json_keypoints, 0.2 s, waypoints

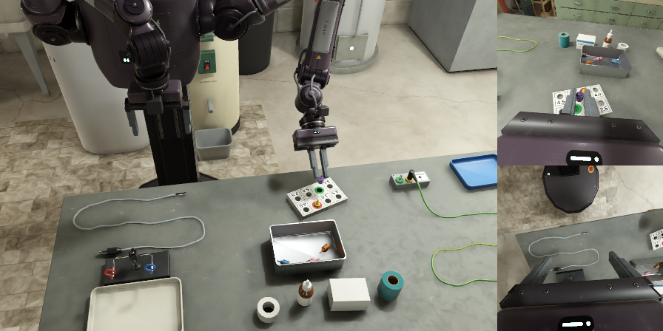R 371 55 246, 0 0 -100, 0 100 0, 110. L 389 447 83, 84 7 -53, 8 -100 0, 14. Camera 1167 202 917, -70 5 -71, 7 100 0
{"right": {"points": [371.2, 55.0, 365.9, 371.0, -10.3, 246.0, 370.9, 119.7, 245.8]}, "left": {"points": [287.4, 438.8, 146.4, 390.2, 430.2, 82.8, 387.4, 464.2, 82.7]}}

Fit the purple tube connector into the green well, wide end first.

{"right": {"points": [371.2, 54.8, 365.7, 371.1, -10.4, 245.8, 371.0, 119.6, 245.6]}, "left": {"points": [273.4, 450.4, 117.3, 380.5, 436.0, 62.8, 380.0, 467.3, 62.6]}}
